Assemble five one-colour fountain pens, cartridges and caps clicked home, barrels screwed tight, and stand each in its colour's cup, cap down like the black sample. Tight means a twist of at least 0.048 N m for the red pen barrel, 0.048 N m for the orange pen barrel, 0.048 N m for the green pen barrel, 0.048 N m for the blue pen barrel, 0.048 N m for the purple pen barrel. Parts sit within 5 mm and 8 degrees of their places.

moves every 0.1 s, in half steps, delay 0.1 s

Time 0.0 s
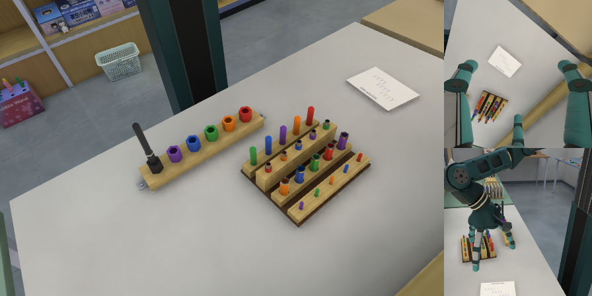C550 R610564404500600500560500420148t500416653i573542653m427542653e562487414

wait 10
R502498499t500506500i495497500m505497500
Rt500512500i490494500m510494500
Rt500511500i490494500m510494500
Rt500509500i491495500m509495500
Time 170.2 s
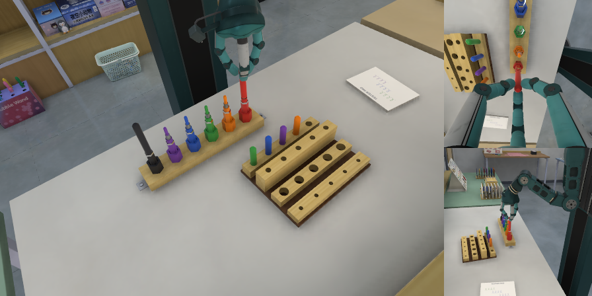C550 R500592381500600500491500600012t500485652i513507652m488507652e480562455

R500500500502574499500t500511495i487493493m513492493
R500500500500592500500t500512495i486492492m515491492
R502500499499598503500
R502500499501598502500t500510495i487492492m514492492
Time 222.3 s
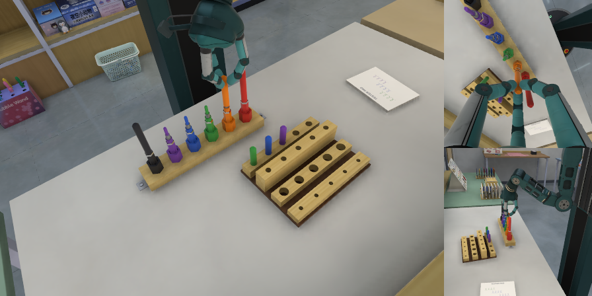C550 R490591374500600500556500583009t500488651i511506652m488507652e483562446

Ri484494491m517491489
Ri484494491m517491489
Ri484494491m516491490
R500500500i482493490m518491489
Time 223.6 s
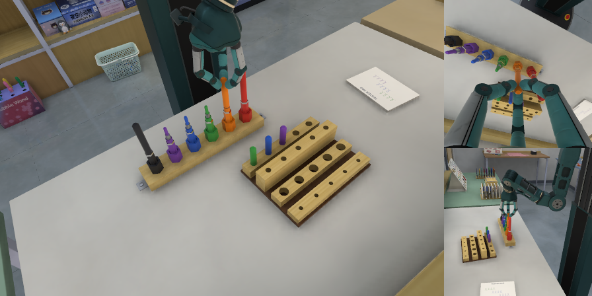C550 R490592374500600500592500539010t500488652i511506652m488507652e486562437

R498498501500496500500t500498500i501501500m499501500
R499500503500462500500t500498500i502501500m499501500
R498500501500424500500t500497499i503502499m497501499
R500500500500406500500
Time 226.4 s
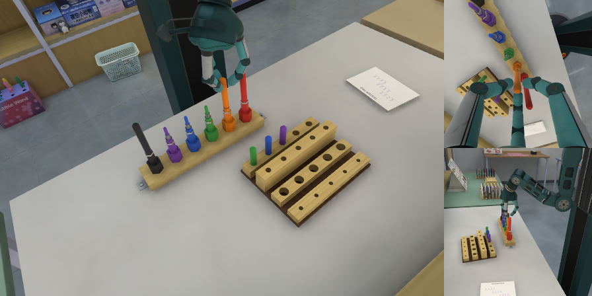C550 R490592374500600501527499596020t500482652i516509652m484509652e483562450

R500500500500472500500
R500500500500492500500i497498499m502499499
R500500500500506500500t500506498i491495496m508495496
R500500500500540500500t500511494i485491491m515491491
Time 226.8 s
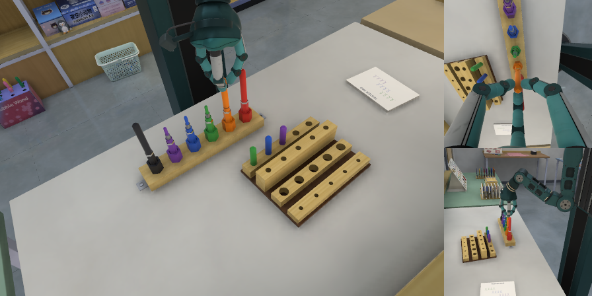C550 R490592374500600500508500600012t500485652i512507652m487507652e483562451

R498500501500576500500t500514493i483490489m518490489
R500500500500594500500t500512493m516491490
R501498497500598500500i485491490
R501498497500598500500m515491491
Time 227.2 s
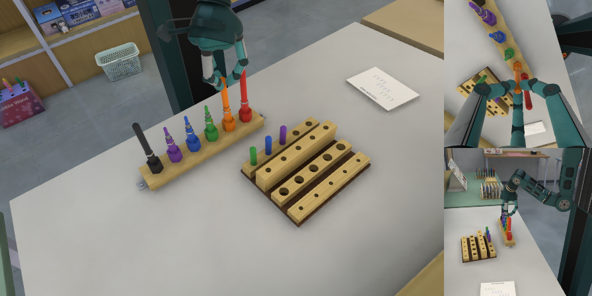C550 R490592374500600500558500581008t500487651i511506651m489506651e484562445

R502498499500594500500t500509496i488493493m512493493
R500500500501562502500t500503499i496498498m504498498
R500500500501526502500t500499500i501500500m499500500
Rt500499500i501501500
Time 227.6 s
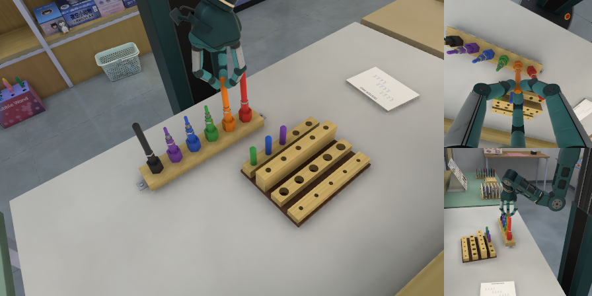C550 R490592374500600500592500539010t500486652i511506651m489507651e486562437

Rt500498500i501501500m499501500
R500500500t500498500i502501500m498501500
hold
hold
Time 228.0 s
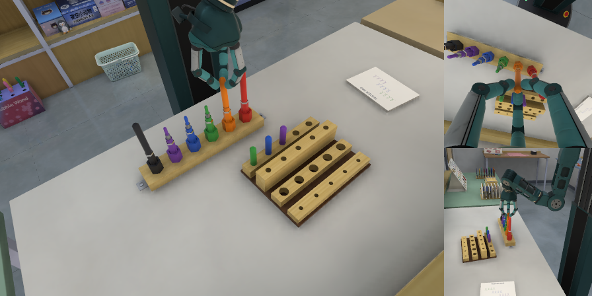C550 R490592374500600500593500538015t500484652i513508652m487508651e486562437

R500500500500460500500t500499500i502501500m498501500
R500500500500420500500t500498501i502501501m498501501
R499500503500404500500i502501501m498501501
R499500503500402500500
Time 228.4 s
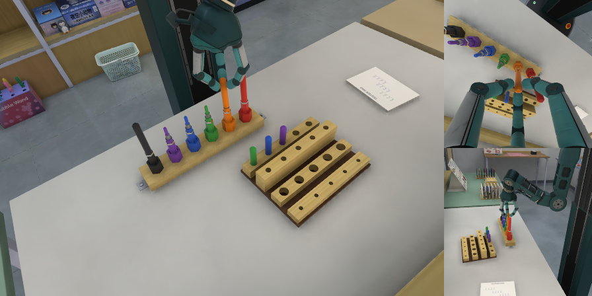C550 R490592374500600500572500569019t500482652i515509652m485509652e484562444

R500500500499402498500t500499500i501501500
R501500497499408498500t500503500i498499500m502499500
R499498498497440499500t500505500i496498500m504498500
R500498500497474499500t500501500i499500500m501500500
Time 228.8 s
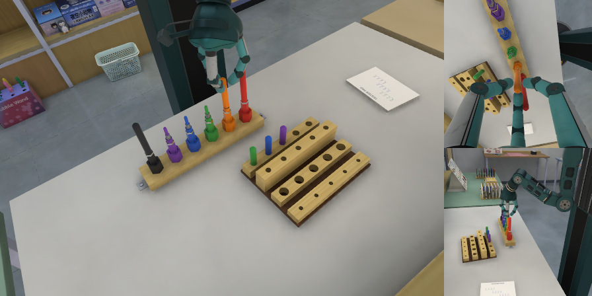C550 R490592374500600500514500599018t500483653i515509652m485509652e483562450

R501500502500492500500t500504498i494496497m506496497
R500502500500504500500t500501500i498499500m502499500
R498500501500540500500t500504499i495497498m504497498
R498500501500578500500t500509496i489494494m510494494
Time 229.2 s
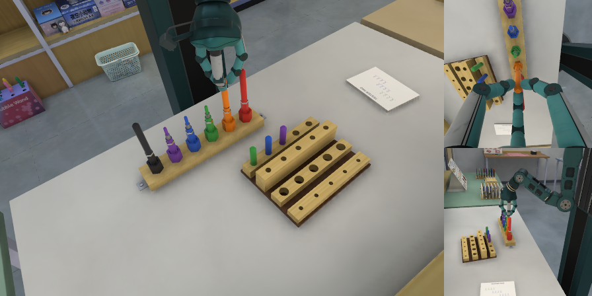C550 R490592374500600500512500599012t500486652i512507652m488507652e482562450

R502500499500596500500t500514492i483490489m517490489
R502500499500598500500t500512494i485492491m515492491
R502500499500598500500i486492492m514492492
R502500499500592500500t500508496i489494494m511494494
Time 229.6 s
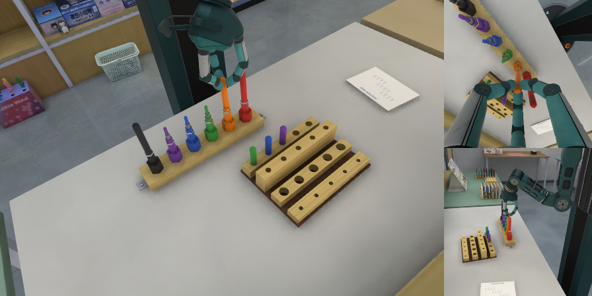C550 R490592374500600500572500569009t500488651i511506651m489506651e484562442

R499498498501560502500t500503498i496498498m504498498
R499498498503526501500t500499500i501500500m499500500
R500500500t500499500i501501500m499501500
R500500500500494500500t500499500i501501500m499501500
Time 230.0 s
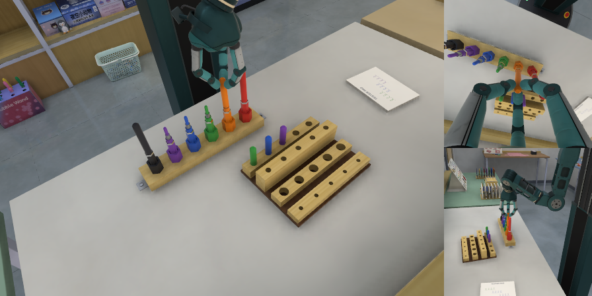C550 R490592374500600500593500538012t500486652i512507652m488507651e486562437

R501500502500460500500t500498500i502501500m498501500
R501500502500424500500
R500500500500406500500
R500500500500402500500t500498500i502501500m499501500
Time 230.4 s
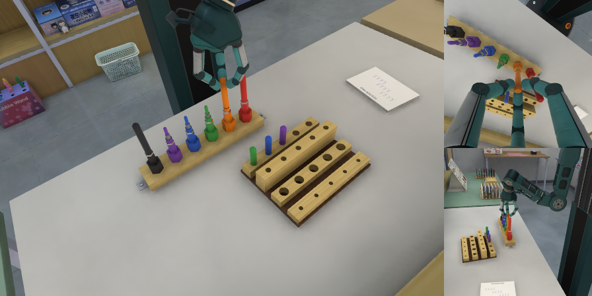C550 R490592374500600500573500569016t500484652i514508652m486508651e484562444

R498500501499402498500m498501501
R500500500499408498500t500502501i499499501m500500501
R500500500497438499500t500503501i497498501m503499501
R499500498497472499500t500504500
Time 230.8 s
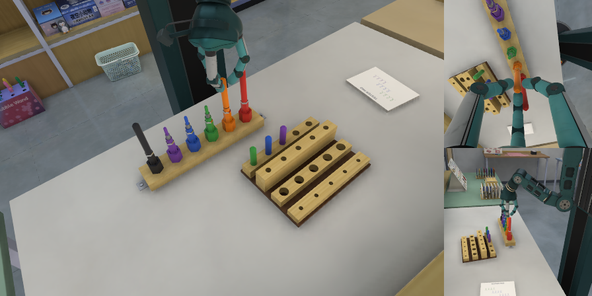C550 R490592374500600500514500599017t500484652i515508652m485509652e483562450

R500500500t500504498i495497498m505497498
R500500500500506500500t500501500i499499500m502499500
R500500500500540500500t500503499i496498498m504498498
R500500500500576500500t500506498i492495496m508495496
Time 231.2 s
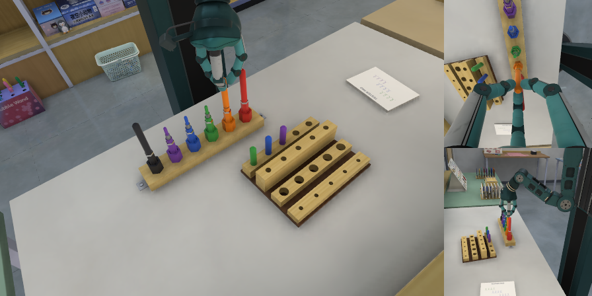C550 R490592374500600500512500599012t500486652i512507653m487507653e482562450

R500500500500594500500t500509496i489494494m511494494
R500500500500600500500t500507496i491495495m508495495
R502498499500600500500t500505497i493496496m507496496
R502498499501592502500t500503499i496497498m504498498
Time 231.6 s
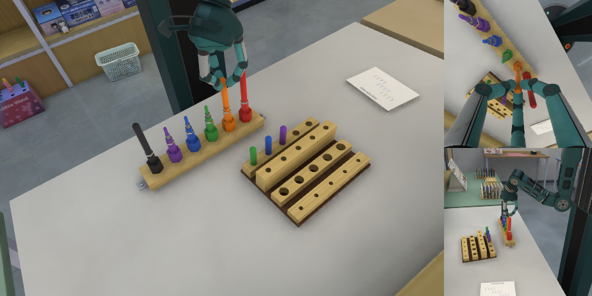C550 R490592374500600499573500569009t500487652i511506652m488507652e484562442

R502498499501560502500t500501500i499499500m502499500
R500500500500526500500t500500501i501500500m499500500
R500500500502506499500t500499500
R500500500502494499500t500498499i501501499m498501499
